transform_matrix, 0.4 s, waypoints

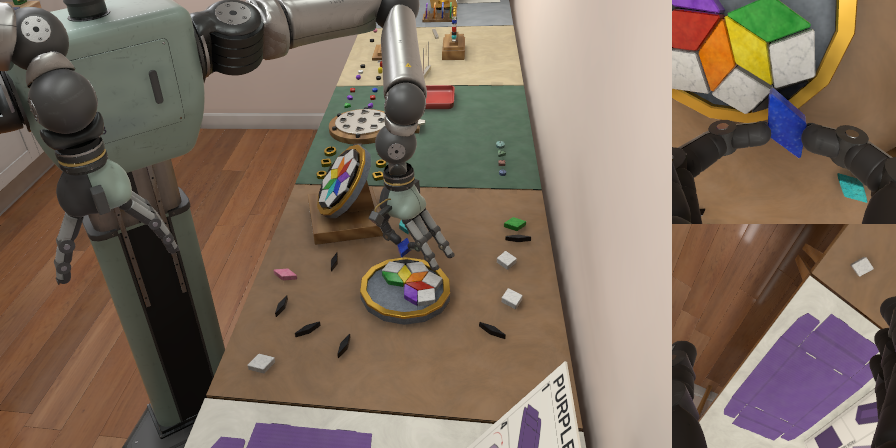R 398 -103 328, 0 0 -100, 0 100 0, 126, tips 0 -75 145, 23 74 147, 0 74 147, -23 74 147. L 332 437 60, 7 2 -100, -95 -30 -8, 20, tips 0 21 129, 23 -89 139, 0 -16 131, -23 -94 137. Base. Camera 1191 -153 851, -73 37 -57, 50 86 -8
right matrix: -1.000 0.001 -0.002 0.398 0.001 1.000 -0.002 -0.103 0.002 -0.002 -1.000 0.328; gripper: 0.126; thumb: 0.000 -0.075 0.145; index: 0.023 0.074 0.147; middle: 0.000 0.074 0.147; ring: -0.023 0.074 0.147
left matrix: 0.296 -0.952 0.072 0.332 -0.955 -0.295 0.021 0.437 0.001 -0.075 -0.997 0.060; gripper: 0.020; thumb: 0.000 0.021 0.129; index: 0.023 -0.089 0.139; middle: 0.000 -0.016 0.131; ring: -0.023 -0.094 0.137
base: 0.000 0.000 0.000

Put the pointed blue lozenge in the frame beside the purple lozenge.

right matrix: -1.000 0.001 -0.001 0.398 0.001 1.000 -0.001 -0.103 0.001 -0.001 -1.000 0.328
left matrix: 0.124 -0.989 0.080 0.399 -0.992 -0.124 0.009 0.376 0.001 -0.081 -0.997 0.055; gripper: 0.005; thumb: 0.000 0.018 0.128; index: 0.023 -0.089 0.140; middle: 0.000 -0.011 0.129
